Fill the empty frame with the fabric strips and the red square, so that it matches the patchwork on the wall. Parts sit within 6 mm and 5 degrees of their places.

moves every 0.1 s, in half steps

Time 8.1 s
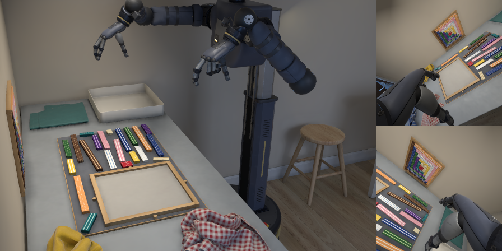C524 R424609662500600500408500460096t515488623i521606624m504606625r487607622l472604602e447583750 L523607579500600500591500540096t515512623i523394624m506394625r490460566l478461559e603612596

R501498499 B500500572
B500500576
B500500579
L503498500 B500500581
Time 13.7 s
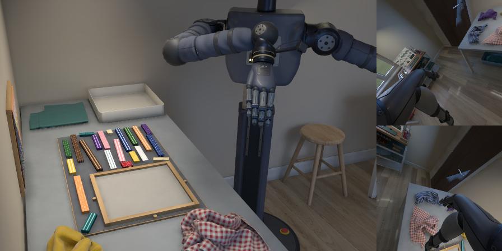C524 R548609511500600500482500402096t515488623i521606624m504606625r487607622l472604602e488583580 L672606546500600500518500598096t515512623i523394624m506394625r490460566l478461559e704611622

B500500432
B500500429
R499498501 B500500426
L499500501 B500500423
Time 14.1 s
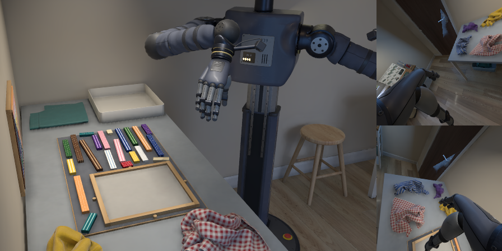C524 R517609520500600500462500408096t515488623i521606624m504606625r487607622l472604602e472583600 L645607528500600500538500592096t515512623i523394624m506394625r490460566l478461559e693611596

B500500420
R499500501 B500500418
B500500417
B500500415
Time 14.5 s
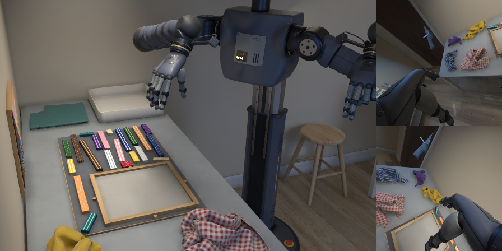C524 R484609539500600500441500420096t515488623i521606624m504606625r487607622l472604602e460583627 L611607515500600500559500580096t515512623i523394624m506394625r490460566l478461559e673611570

B500500413
B500500412
L499498501 B500500412
B500500412
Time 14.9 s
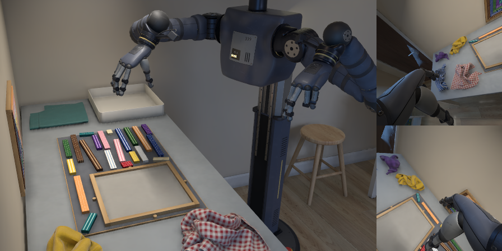C524 R454609567500600500422500438096t515488623i521606624m504606625r487607622l472604602e454583658 L571607511500600500578500562096t515512623i523394624m506394625r490460566l478461559e645611548

B500500411
B500500411
B500500412
B500500413
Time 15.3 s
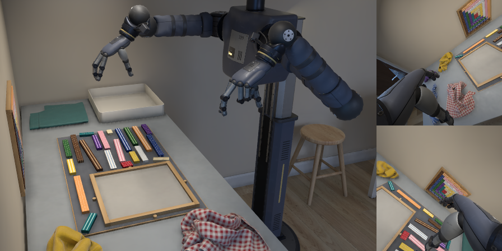C524 R433609601500600500408500460096t515488623i521606624m504606625r487607622l472604602e457583690 L531607518500600500592500540096t515512623i523394624m506394625r490460566l478461559e613611534

B500500414
B500500416
B500500418
B500500419
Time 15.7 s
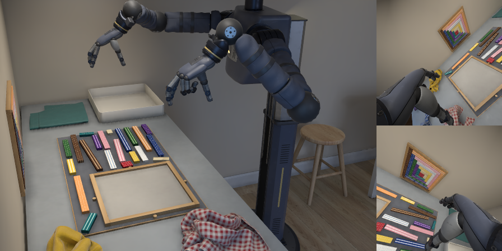C524 R422609639500600500401500484096t515488623i521606624m504606625r487607622l472604602e467583719 L496607533500600500599500516096t515512623i523394624m506394625r490460566l478461559e579611529

B500500421
B500500425
B500500428
B500500431
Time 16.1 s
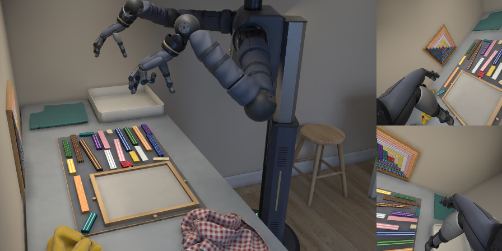C524 R420609674500600500400500507096t515488623i521606624m504606625r487607622l472604602e482583742 L469607555500600500600500493096t515512623i523394624m506394625r490460566l478461559e549611531

L501500499 B500500434
B500500438
R501500499 B500500441
L503500500 B500500445
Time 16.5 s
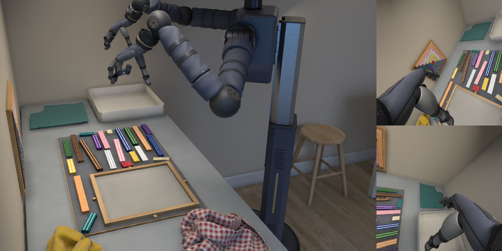C524 R425609703500600500403500525096t515488623i521606624m504606625r487607622l472604602e498583758 L450607577500600500597500475096t515512623i523394624m506394625r490460566l478461559e524611539

B500500450
L501500499 B500500455
B500500459
B500500463
